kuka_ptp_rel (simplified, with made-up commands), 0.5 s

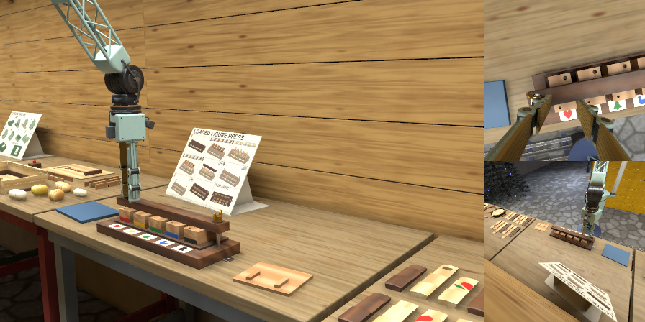R joints -10 40 101 0 38 28, 803 137 968, 1 0 -100, -32 -95 -1, 58. Torso joints 146. Base. Camera -4 -1063 1306, 73 66 -17, 67 -74 -1

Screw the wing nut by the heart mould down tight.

PTP_REL {A1 -2.79, A2 -0.04, A3 0.11, A4 0.47, A5 0.09, A6 -7.36}
